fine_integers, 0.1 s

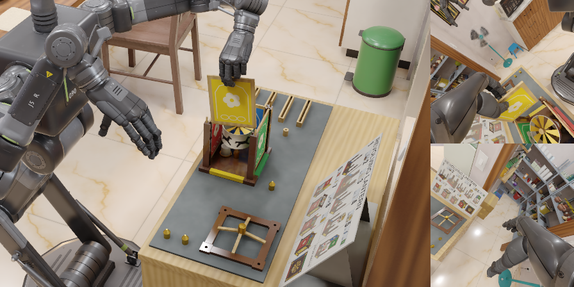R 416 -361 1366, 0 0 -100, 100 0 0, 96, tips 15 -12 123, 21 106 124, 4 106 125, -13 107 122, -28 104 102. L 457 144 1199, 6 -2 -100, 9 100 -2, 1, tips 15 -36 124, 23 -54 125, 6 -51 125, -10 -42 58, -22 -41 52. Base. Camera 867 -1164 2119, -25 73 -64, 94 35 3
41559,-36052,136552,-22194,-22202,11,9600,1494,-1202,12307,2112,10563,12425,394,10632,12533,-1255,10667,12163,-2815,10435,10223,45735,14401,119943,1380,30730,-317,142,1519,-3576,12390,2309,-5375,12533,569,-5061,12503,-966,-4246,5751,-2153,-4082,5210,0,0,0

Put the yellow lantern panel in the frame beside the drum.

41563,-36043,136555,-22203,-22211,17,9600,1492,-1200,12307,2112,10562,12425,393,10631,12533,-1256,10666,12164,-2816,10434,10224,45790,14522,119846,1789,30892,-374,0,1516,-4252,12193,2272,-5176,12468,543,-4610,12256,-973,-4266,5746,-2122,-4084,5204,6,-4,1
